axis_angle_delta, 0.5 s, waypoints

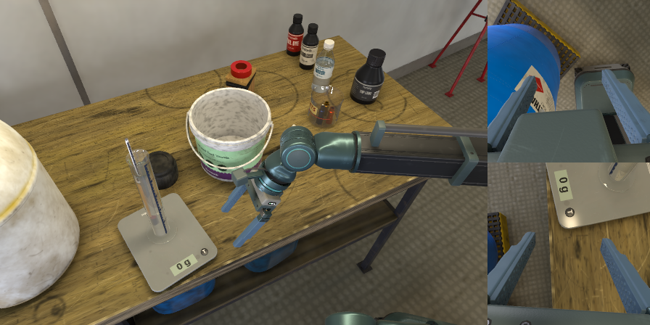R 853 2 109, 45 28 -85, 52 -85 0, 80. L 637 248 73, 0 0 -100, 0 -100 0, 80. Camera 747 384 786, 14 -63 -76, -97 -22 1

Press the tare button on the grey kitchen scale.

done
